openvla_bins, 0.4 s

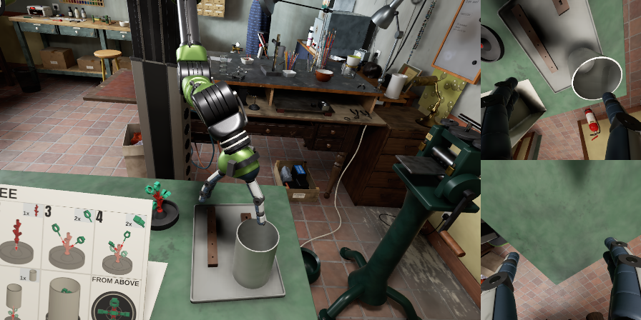R -777 -14 667, -9 83 55, -53 43 -73, 126, tips 0 -75 146, 12 74 147, -12 74 147. L -19 107 608, -14 88 45, 89 32 -34, 126, tips 0 74 145, 12 -73 147, -12 -73 146. Base. Camera 631, 9 -83 -56

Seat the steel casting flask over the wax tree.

128 128 128 128 128 128 255 128 128 128 128 128 128 128 128 128 163 147 121 141 156 136 255 128 128 128 128 128 128 128 128 128 128 128 128
